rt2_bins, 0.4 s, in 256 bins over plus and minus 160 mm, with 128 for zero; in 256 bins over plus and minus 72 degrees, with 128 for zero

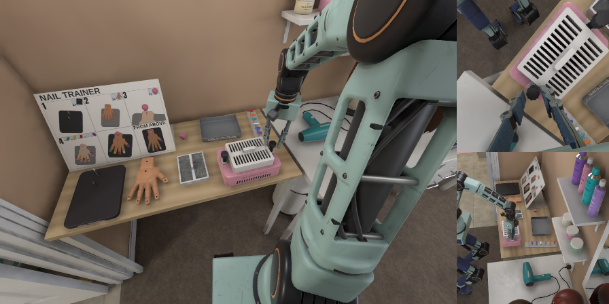R 466 -61 126, 0 0 -100, 36 93 0, 35. Base. Camera -2 131 600, 66 -3 -75, -5 -100 0

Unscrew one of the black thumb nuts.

0 128 128 128 128 128 41 189 128 128 128
